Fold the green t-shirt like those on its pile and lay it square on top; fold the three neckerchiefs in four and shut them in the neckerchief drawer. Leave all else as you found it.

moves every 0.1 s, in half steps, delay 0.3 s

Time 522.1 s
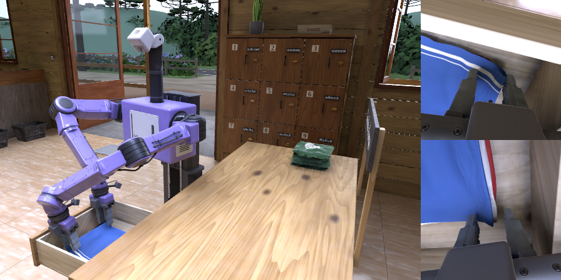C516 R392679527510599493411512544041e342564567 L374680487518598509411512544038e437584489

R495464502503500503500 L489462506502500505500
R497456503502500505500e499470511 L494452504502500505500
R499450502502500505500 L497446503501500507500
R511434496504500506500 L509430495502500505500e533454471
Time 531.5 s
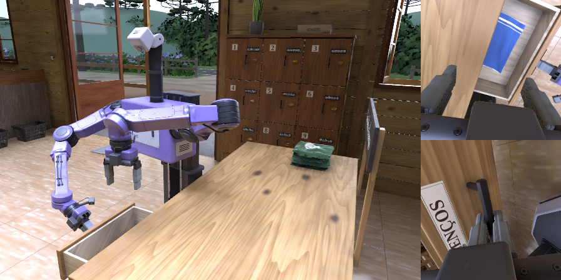C516 R392682504573558463448582526012e330603590 L430610476500600500405500531094e514548481

R581504462
R581504462
R581504462
R581504462
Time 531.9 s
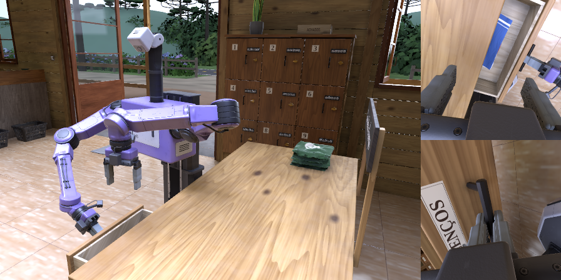C516 R402682499573558463448582526012e334604582 L430610476500600500405500531094e514548481

R581504462
R578504463e551516460
R576504464
R570504468
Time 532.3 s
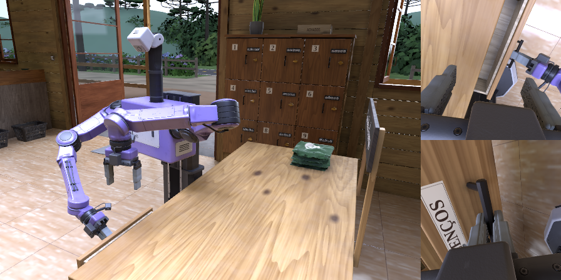C516 R415682493573558464449582526012e342604573 L430610476500600500405500531094e514548481

R562504471
R553506476
R545506479
R539506483
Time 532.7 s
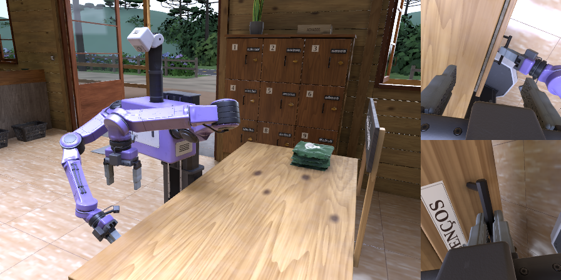C516 R423682488573558464448582526012e347606569 L430610476500600500405500531094e514548481

R533506485
hold
R519506491
hold
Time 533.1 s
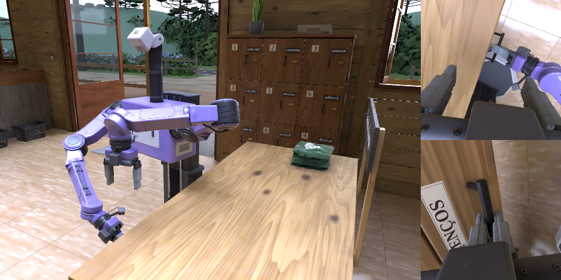C516 R429682485573557464449582526012e353606565 L430610476500600500405500531094e514548481

hold
hold
R516504494
R519504491
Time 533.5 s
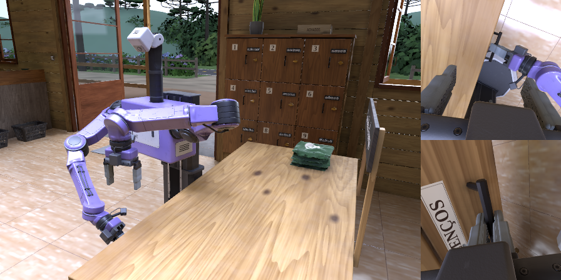C516 R431682484573557464449582526012e353606565 L430610476500600500405500531094e514548481

R522504490
R525504489
R525502489
R525502489
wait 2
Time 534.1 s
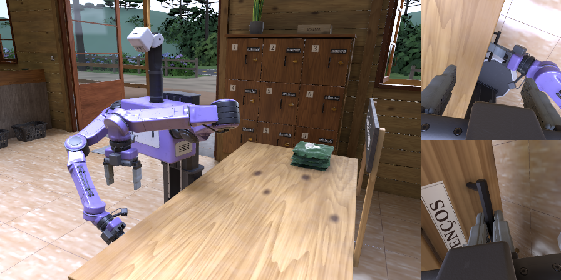C516 R432682484573557464449582526012e354606564 L430610476500600500405500531094e514548481

hold
R517502492
R511502494500500500518
R508502497
R502500501500500500519
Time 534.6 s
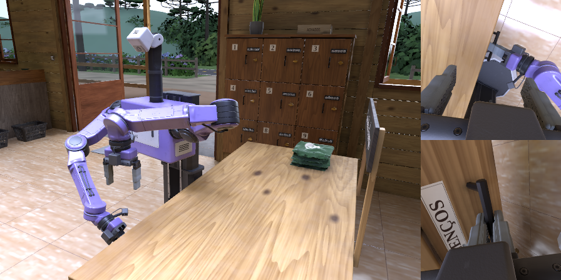C516 R432682484573558464448582526012e355606564 L430610476500600500405500531094e514548481

R485496509
R474488512 L497498503
R467480514 L497498503500502500500
R464474516
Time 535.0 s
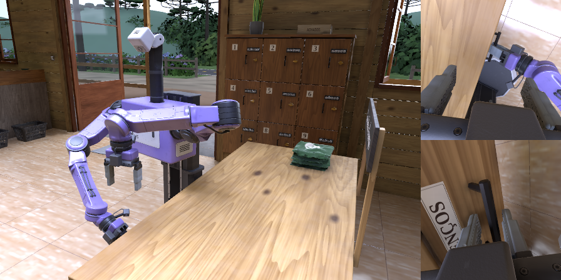C516 R434682483573558464448581526032e355606563 L431610475500600500405500531094e514548481

R455466521
R446458526500500500515
R438450533
R434446538502500501516
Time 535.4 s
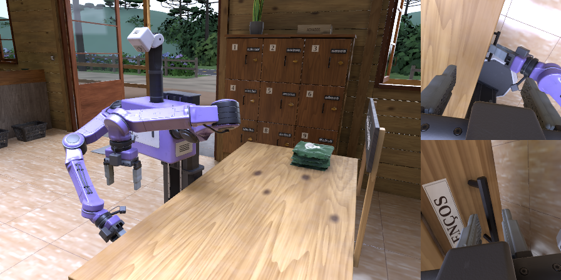C516 R429679485573558464448582526032e350604565 L431610476500600500405500532094e514548481

R430444543
R428444542503498503516e437444550
R427444544503498503500
R425442543503498503515 L500500500
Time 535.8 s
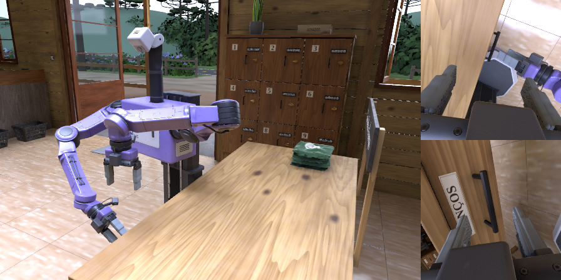C516 R418671491573558463448581526063e338594572 L430610476500600500405500532094e514548481

R427442544503500503500
R430444543503500503500
R451460530
R472478518
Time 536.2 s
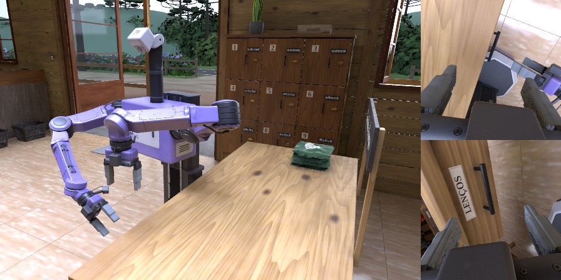C516 R408663497572560464446580527094e331587579 L431610476500600500405500532094e514548481

hold
hold
hold
hold
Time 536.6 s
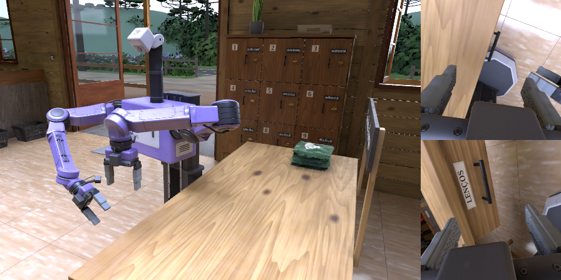C516 R399656503571561465445579528094e326580586 L431610476500600500405500532094e514548481

hold
hold
hold
hold
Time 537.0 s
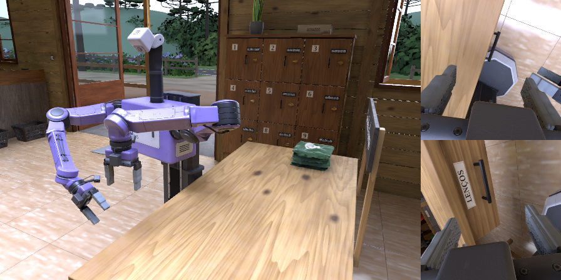C516 R399656503571561465445579528094e326580586 L431610476500600500405500532094e514548481

hold
hold
hold
hold
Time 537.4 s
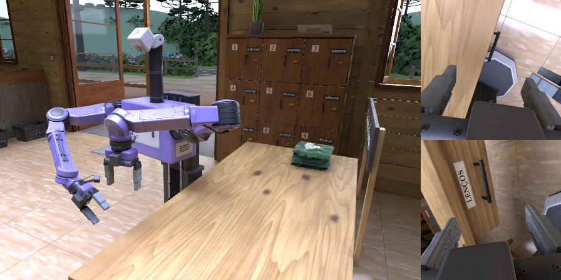C516 R399656503571561465445579528094e326580586 L431610476500600500405500532094e514548481

done
